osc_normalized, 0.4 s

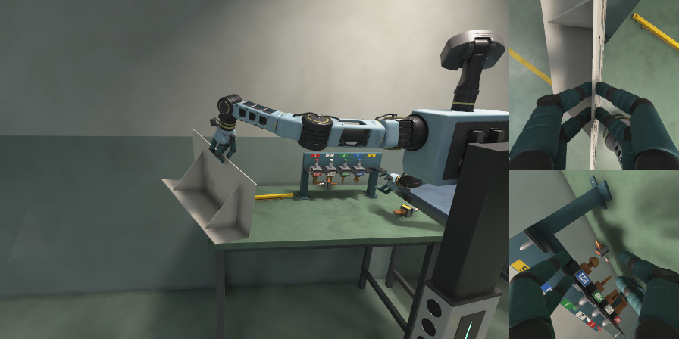R 554 -182 159, 91 1 -41, -36 51 -78, 58, tips 18 -37 131, 19 37 131, -19 37 131, -19 -37 132. L 369 753 408, 36 10 -93, 47 -88 8, 0, tips 19 8 129, 19 -5 130, -19 -6 130, -19 7 130. Base. Camera -654 902 697, 92 -26 -31, -26 -97 3

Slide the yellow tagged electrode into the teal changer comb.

[-0.347, -0.336, -0.139, 0.487, 0.561, -0.513, -0.03, 0.000, 0.000, 0.000, 0.000, 0.000, 0.000, 0.000, 0.000, 0.000, 0.000, 0.000, 0.000, 0.000, 0.000, 0.000, 0.000, 0.000, 0.000, 1.00, 0.000, 0.000, 0.000, 0.000, 0.000, 0.000, 0.000, 0.000, 0.000, 0.000, 0.000, 0.000, 0.000, 0.000, 0.000]
